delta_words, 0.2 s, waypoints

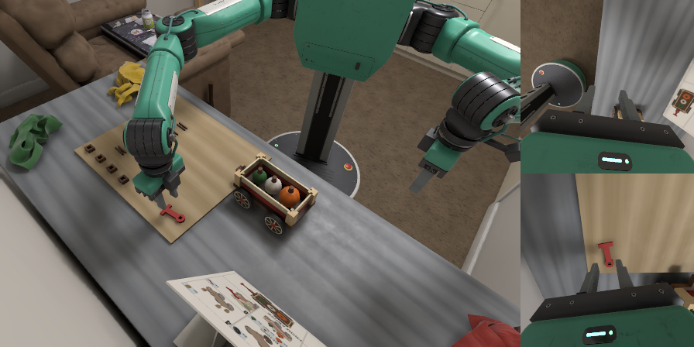R -189 639 426, 1 100 -1, 52 0 86, 32. L 377 494 401, -2 100 0, -66 -1 -75, 46. Camera 724, 5 78 63, 100 -6 0

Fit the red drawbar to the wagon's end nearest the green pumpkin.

R right 2 down 38 tipaway 0 open 1 L right 0 tipaway 0
